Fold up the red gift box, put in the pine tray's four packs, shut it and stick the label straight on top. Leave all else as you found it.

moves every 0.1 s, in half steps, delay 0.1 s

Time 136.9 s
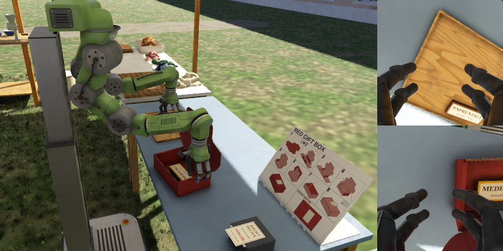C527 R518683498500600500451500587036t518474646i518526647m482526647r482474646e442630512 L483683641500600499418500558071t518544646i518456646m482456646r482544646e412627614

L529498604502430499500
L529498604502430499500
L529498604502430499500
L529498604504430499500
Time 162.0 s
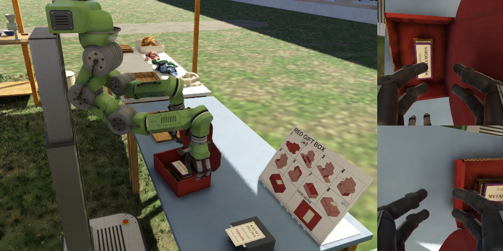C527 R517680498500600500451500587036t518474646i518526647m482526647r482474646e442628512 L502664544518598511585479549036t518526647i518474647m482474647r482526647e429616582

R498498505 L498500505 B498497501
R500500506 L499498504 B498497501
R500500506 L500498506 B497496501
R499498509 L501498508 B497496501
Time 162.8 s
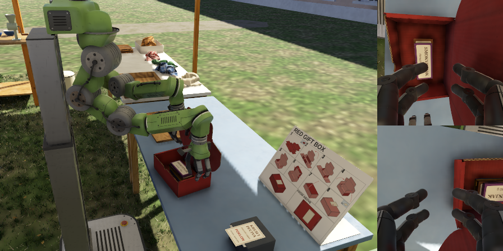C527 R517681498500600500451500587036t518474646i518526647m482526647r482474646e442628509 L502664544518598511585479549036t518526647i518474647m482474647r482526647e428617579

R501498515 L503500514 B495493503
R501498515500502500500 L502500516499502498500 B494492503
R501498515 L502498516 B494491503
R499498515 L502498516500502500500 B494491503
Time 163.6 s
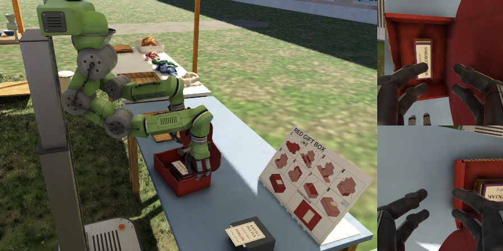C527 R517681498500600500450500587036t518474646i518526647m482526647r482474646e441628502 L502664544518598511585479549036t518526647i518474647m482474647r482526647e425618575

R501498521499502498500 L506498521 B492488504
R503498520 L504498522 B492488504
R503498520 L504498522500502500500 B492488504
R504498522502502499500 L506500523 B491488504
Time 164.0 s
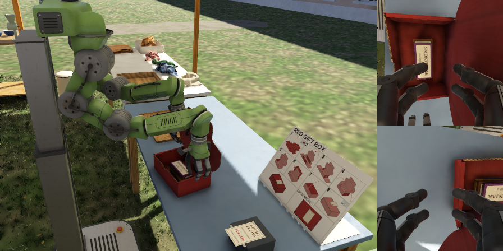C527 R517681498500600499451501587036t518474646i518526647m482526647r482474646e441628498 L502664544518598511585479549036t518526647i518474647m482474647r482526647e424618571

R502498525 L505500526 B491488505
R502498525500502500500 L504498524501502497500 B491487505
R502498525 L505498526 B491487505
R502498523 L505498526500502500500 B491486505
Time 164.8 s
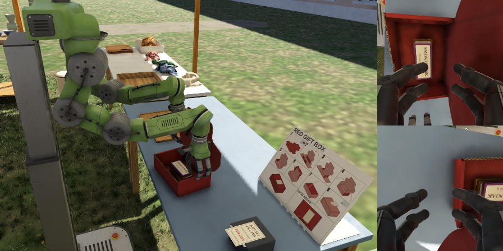C527 R518681499500600499450501587036t518474646i518526647m482526647r482474646e442626488 L502664544518598511585479549036t518526647i518474647m482474647r482526647e420619563

R501498527500502500500 L506498528 B490486505
R503498527500502500500 L506498528500502500500 B489485505
R503498527 L506498528499502498500 B490485505
R503498527500502500500 L505498526 B490485505
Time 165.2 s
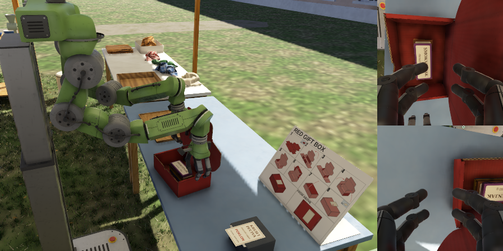C527 R518680499500600500450500587036t518474646i518526647m482526647r482474646e442626483 L502664544517598511584480550036t518526647i518474647m482474647r482526647e419619558

R505498526 L508500527502502499500 B490485505
R503498527500502500500 L508500527 B489485505
R502500525 L506498528500502500500 B490486505
R502498525501502497500 L504498528 B490486506
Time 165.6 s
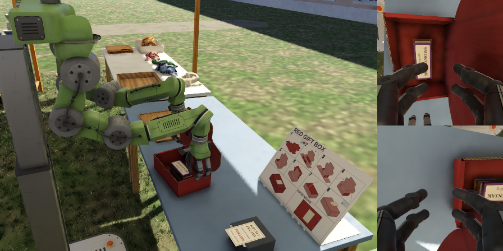C527 R518680499500600499450500587036t518474646i518526647m482526647r482474646e444625478 L503664544518598511584479549036t518526647i518474647m482474647r482526647e418620553

R503498527501502497500 L506498528500502500500 B490485506
R503498527500504500500 L506500528500502500500 B489485505
R503498527 L505500526500504500500 B490486505
R502498525 L507498525 B490486505
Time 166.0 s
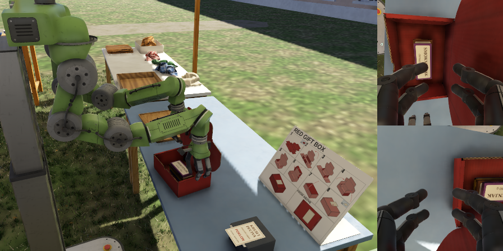C527 R518681499500600500450500587036t518474646i518526647m482526647r482474646e445625474 L502664544518598511584480550036t518526647i518474647m482474647r482526647e417620548

R502498525 L508498527 B490486505
R502500525500502500500 L506498528 B490486505
R502498525 L504498524501502497500 B491486505
R502498523500502500500 L504498524 B491487504
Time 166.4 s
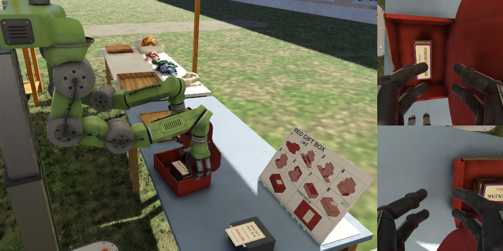C527 R518681499500600500450500587036t518474646i518526647m482526647r482474646e447624470 L502664545517598511584480550036t518526647i518474647m482474647r482526647e416620543

R504498524 L504500524500502500500 B491487504
R502498523502502499500 L504498524 B491487505
R502498523 L504498524500502500500 B491487505
R501498521499502498500 L506498521 B491488504
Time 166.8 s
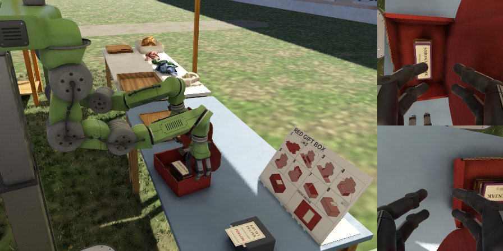C527 R518681499500600500450500587036t518474646i518526647m482526647r482474646e448623466 L502664545518598511584479550036t518526647i518474647m482474647r482526647e416620539

R503498520499502498500 L505498520500502500500 B492489504
R502498518500502500500 L504498522 B492489504
R500498519 L504500522 B493489504
R501498521500502500500 L503498520501502497500 B493490504
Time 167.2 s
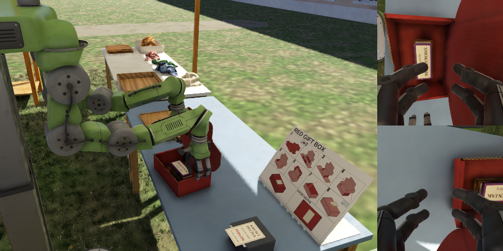C527 R518681499500600500450500587036t518474646i518526647m482526647r482474646e449622463 L502664545517598511584480550036t518526647i518474647m482474647r482526647e416619535

R502500516 L504498518 B493490504
R502498516 L502498518500502500500 B493490503
R501496515 L502498516 B494491503
R501498515502502499500 L503498514 B494492503
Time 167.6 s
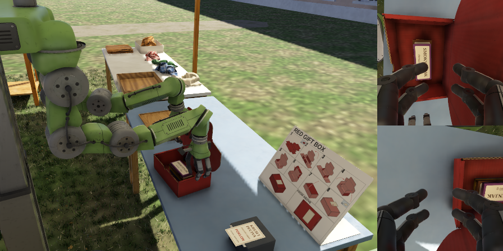C527 R518681499500600499450501587036t518474646i518526647m482526647r482474646e451622460 L502664545518598511584479549036t518526647i518474647m482474647r482526647e416619532

R501500515 L503500514 B494492503
R498498513 L501498515 B495493502
R500496513 L500498513500502500500 B495493502
R500498511 L501498510 B496494502
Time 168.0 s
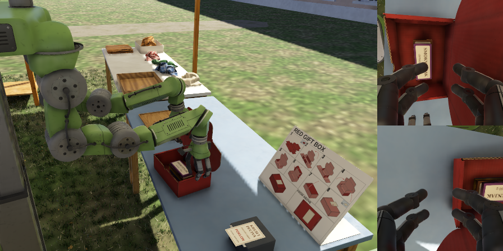C527 R518681499500600500450500587036t518474646i518526647m482526647r482474646e452621459 L502664545518598511584479550036t518526647i518474647m482474647r482526647e416619529

R499500509500502500500 L501500510 B496494503
R501498508 L501498510 B496495502
R501498508 L499498509 B497495502
R498498507 L498496507 B498496501
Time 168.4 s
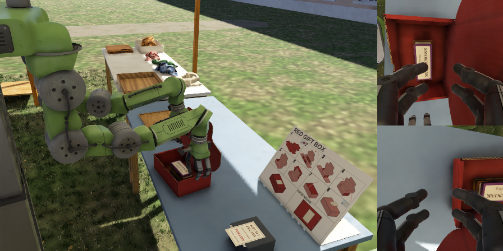C527 R518681499500600500450500587036t518474646i518526647m482526647r482474646e453620457 L502664545517598511584480550036t518526647i518474647m482474647r482526647e416618527

R498498505 L500498506 B498497501
R499498504 B498498501
L499500503 B498498501
R497498503 L497500503
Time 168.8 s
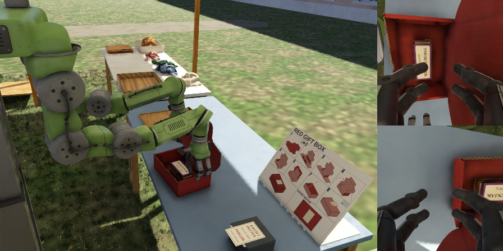C527 R518681499500600500450500587036t518474646i518526647m482526647r482474646e453620457 L502664545518598511584479550036t518526647i518474647m482474647r482526647e416618527

hold
hold
hold
R511484502509476497500 L504470505501500497500
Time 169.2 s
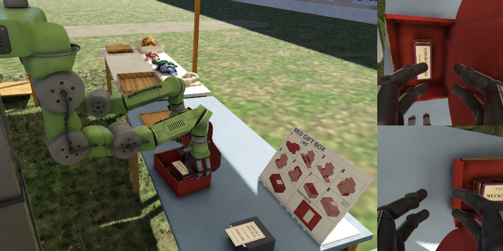C527 R517680499500600500450500586036t518474646i518526647m482526647r482474646e453620456 L502664545518598511584479550036t518526647i518474647m482474647r482526647e416618526

R525468506521452494500 L510440511504500492500
R530460506526442495500 L516416515505502490500
R529462504526442495500 L519406517507502489500
R532462506527442492500 L521398518507500489500
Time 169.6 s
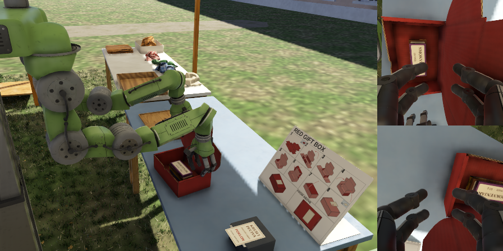C527 R522675501501599512428492569036t518474646i518526647m482526647r482474646e455620454 L504654547522597513583475549036t518526647i518474647m482474647r482526647e417615527

R532464508527442492500 L519402519507500489500
R532464508525442493500 L517414517505502490500
R532464506525442493500 L514430514506502492500
R532462508525442493500 L507458508
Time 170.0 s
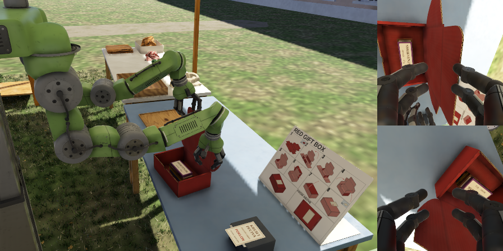C527 R529668503496595530406487530036t518474646i518526647m482526647r482474646e461619453 L509634551530594517581466547036t518526647i518474647m482474647r482526647e421607528

R531462508525442493500 L501484502
R531462508527442492500
R532462508527442492500
R532462508525442493500
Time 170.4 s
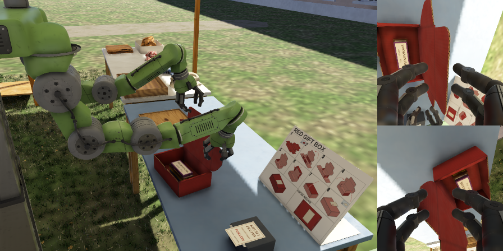C527 R536660505484589544402490486036t518474646i518526647m482526647r482474646e473613452 L511629552532593518581464546036t518526647i518474647m482474647r482526647e423604528

R531464508523446494500
R517476507516466497500
R503488501
hold
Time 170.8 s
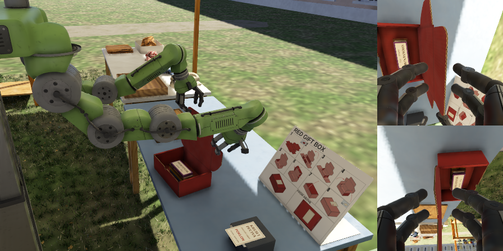C527 R542654507470582549413498450036t518474646i518526647m482526647r482474646e486602454 L511629552531593518581464546036t518526647i518474647m482474647r482526647e422604528

hold
hold
hold
R498500501
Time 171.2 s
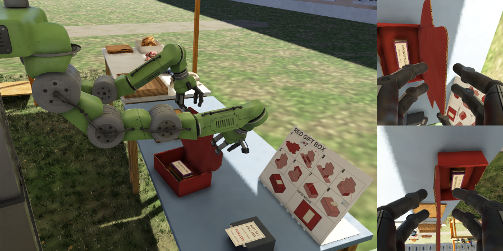C527 R542653506470582549413499450036t518474646i518526647m482526647r482474646e486602453 L511629552532593518581464546036t518526647i518474647m482474647r482526647e422604528

R498500501
L498500501
hold
hold
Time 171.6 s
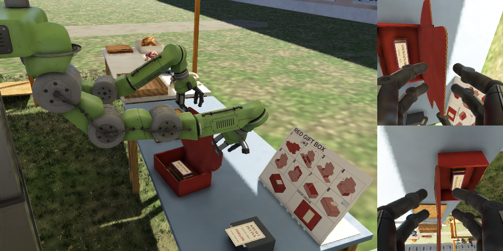C527 R542654506470582549413498450036t518474646i518526647m482526647r482474646e486602453 L511629552531593518581464546036t518526647i518474647m482474647r482526647e423604528

hold
L505518507498498501500
L515538512t500497500i500503500m500503500r500497500
L518548515499498503500t500494500i500505500m500505500r500495500
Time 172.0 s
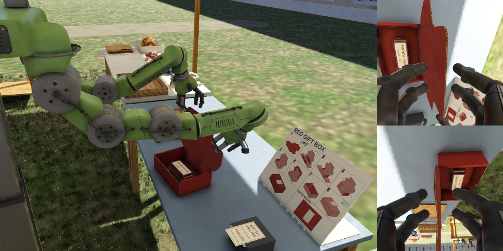C527 R542654506470582549413499450036t518474646i518526647m482526647r482474646e486602453 L512632553531594518581465547036t518526647i518474647m482474647r482526647e423604529

L517542513i500505500m500505500r500495500
L509526507t500494500i500505500m500505500r500495500
R496498499 Lt500494500i500505500m500505500r500495500
L496498499500500500500t500494500i500505500m500505500r500495500
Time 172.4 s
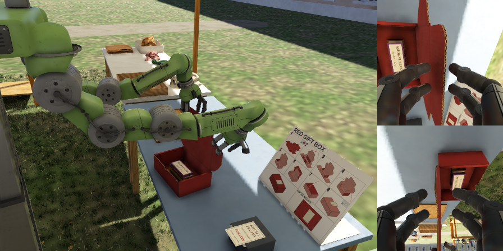C527 R542654507470582549413498450036t518474646i518526647m482526647r482474646e486602453 L516639555529594517581466548024t518519647i518479647m482479647r482521647e425606530

Lt500494500i500505500m500506500r500495500
Lt500494500i500505500m500506500r500494500
Lt500494500i500505500m500506500r500495500
Lt500494500i500505500m500506500r500494500
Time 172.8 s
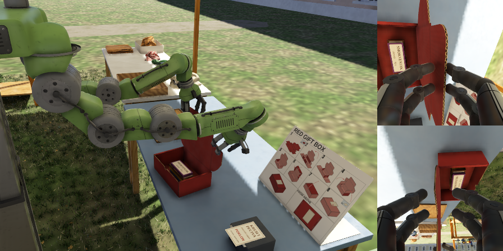C527 R542654506470582549413499450036t518474646i518526647m482526647r482474646e486602453 L515639555529594517581466548010t518512647i518485647m482486647r482515647e426606530

Lt500494500i500505500m500506500r500494500
Lt500495500i500505500m500506500r500494500
L493498498501500497500t500499500i500505500m500501500r500494500
L485500493507500489500t500497498i500502499m500503498r500498499
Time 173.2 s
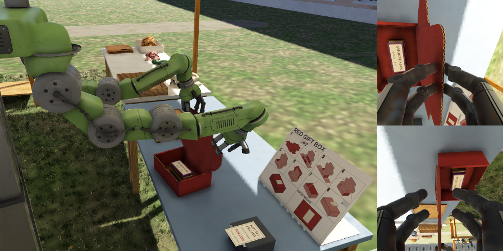C527 R542654506470582549413498450036t518474646i518526647m482526647r482474646e486602453 L516639555529594517581466548001t518507648i518490647m482490648r482508647e426606530

L474504486513500476500t500485492i500519490m500521489r500482490
L463508479520500465500t500473483i500534477m500537476r500466476
L455510476524500460500t500466476i500543466m500545465r500458465
L455518474526498455500i500541468m500543466r500458466
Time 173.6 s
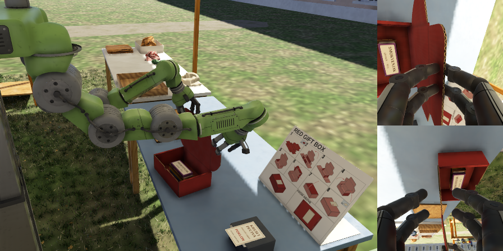C527 R542654506470582549413498450036t518474646i518526647m482526647r482474646e486602453 L510640552546585527573447543000t518506647i518492645m482493646r482506646e415617526

L458524477529498449500i500541469m500543467r500459467
L463532479531500449500i500540469
L469540485531500449500m500542467
L475548490531498449500
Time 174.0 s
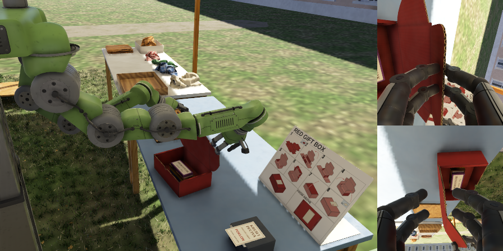C527 R542653506470582549413499450036t518474646i518526647m482526647r482474646e486602453 L503643547571557542549418529000t518506646i518493645m482493646r482506646e390634520

L478552493531498449500
L486556496529500451500
L489556500528502454500
L494554500526502455500
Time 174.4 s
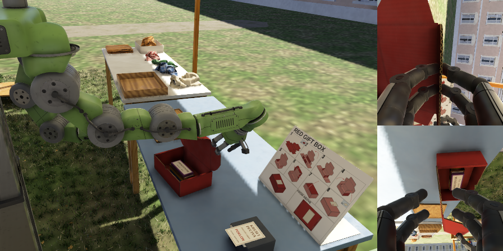C527 R542654506470582549413499450036t518474646i518526647m482526647r482474646e487602454 L500651546584519551516402510000t518505646i518493645m482493646r482505645e371644519

L498552501525502457500t500468478r500461469
L500530500513502476500
L497496499493502509500
L496470499479500531500t500469479i500541468m500543466r500462471
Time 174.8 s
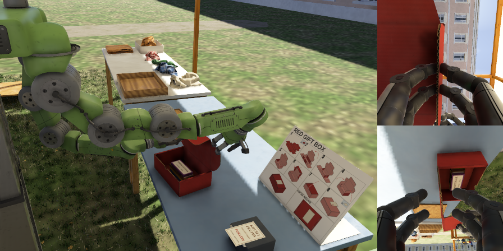C527 R542654507470582549413498450036t518474646i518526647m482526647r482474646e486602454 L500657546586494551495400496000t518504645i518492646m482493646r482504644e370651519

L497460499474500541500
L503454503471500544500
L510452505470502547500
R498498501 L514458504472504542500
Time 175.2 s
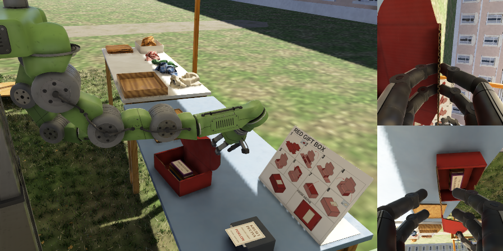C527 R542654506470582549413498450036t518474646i518526647m482526647r482474646e486602454 L500650547582528550524404515000t518504645i518492646m482492646r482504644e371645519

L508476499483502525500
hold
hold
hold
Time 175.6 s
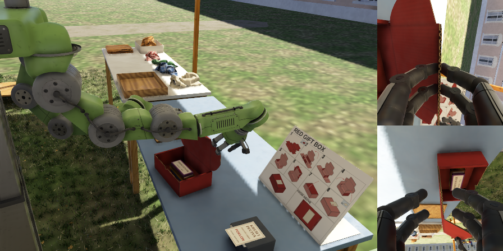C527 R542654507470582549413498450036t518474646i518526647m482526647r482474646e486602454 L502647547576546546540411523000t518504645i518492646m482493646r482505644e379640519

hold
hold
L498498501i500542467
R497496499
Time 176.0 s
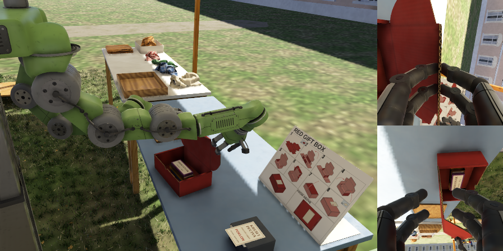C527 R542654506470582549413498450036t518474646i518526647m482526647r482474646e486602453 L501646546576546546540411523000t518504646i518492646m482493646r482505644e379640519

hold
hold
Lt500472481i500539471m500540470r500465475
R496498499 Lt500486493i500520490m500521489r500483491
Lt500501500i500500501m500501500r500499500
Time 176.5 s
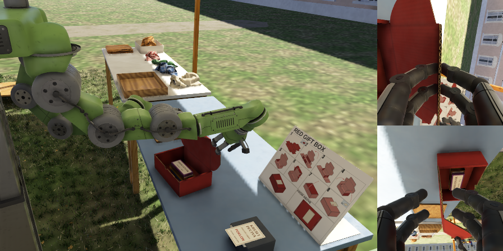C527 R542653506470582549413498450036t518474646i518526647m482526647r482474646e486602453 L501646547576546546540411523000t518505646i518492646m482493646r482505645e379640519

Li500499500m500499500r500501500
Lt500501499i500499499m500499499r500501499
Lt500501499i500498499m500499499r500501499
Lt500503499i500497499m500497499r500502499
Lt500511500i500490500m500490500r500511501
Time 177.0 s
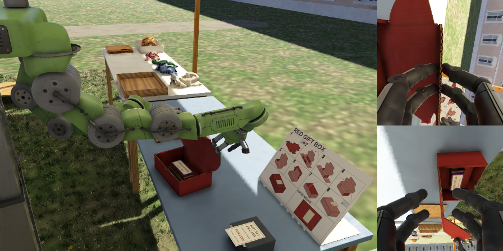C527 R542653506470582549413498450036t518474646i518526647m482526647r482474646e486602453 L502646547577545546539411523002t518508646i518490646m482490646r482508645e379640519

Lt500513500i500489500m500489500r500514501
Lt500510501i500492501
Lr500506501
Lr500501501
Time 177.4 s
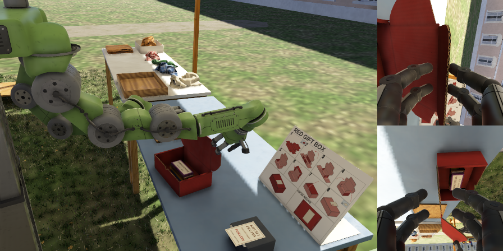C527 R542653506470582549413498450036t518474646i518526647m482526647r482474646e486602453 L501646546577545546539411523023t518520646i518480646m482480646r482520646e379640519

Lt500502500i500498500m500498500r500502500
L480486497497502503500t500505500i500494500m500495500r500505500
L456466495494502506500t500505500
L443450520478506514500
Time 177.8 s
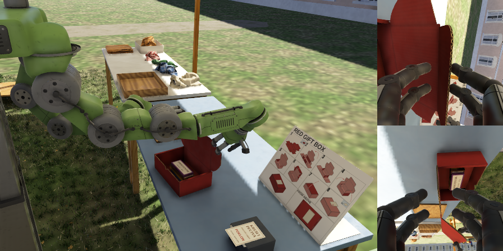C527 R542654506470582549413498450036t518474646i518526647m482526647r482474646e486602453 L500646546576547545540411524029t518523646i518478646m482477646r482523646e378640519

L441442555460510525500
L450442579448516531500
L463454592444520535500
L481482600444520535500
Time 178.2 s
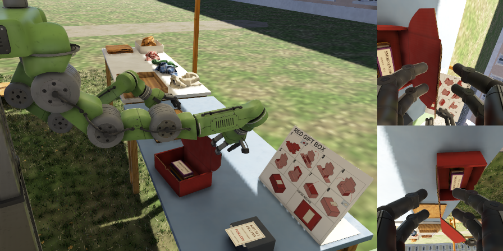C527 R542653506470582549413499450036t518474646i518526647m482526647r482474646e486602453 L489636555570567526555427541037t518526646i518473647m482474646r482527647e380632522

L500514600443520535500
L510538588448518533500
L517548572454514527500
L520558563460512525500
